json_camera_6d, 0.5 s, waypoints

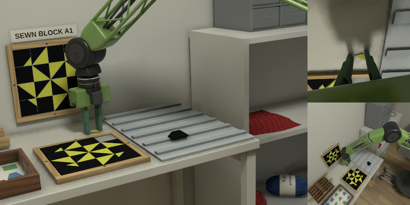R -179 87 1372, 5 96 27, 78 -21 59, 31. Base. Camera 442, -5 -96 -27
{"arm": {"position": [-0.179, 0.087, 1.372], "rotation": [-0.626, -0.175, 0.760, 0.778, -0.207, 0.593], "gripper": 0.031}, "base": [0.000, 0.000, 0.000]}

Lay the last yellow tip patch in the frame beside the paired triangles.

{"arm": {"position": [-0.178, 0.089, 1.372], "rotation": [-0.626, -0.175, 0.760, 0.778, -0.207, 0.594], "gripper": 0.019}, "base": [0.000, 0.000, 0.000]}
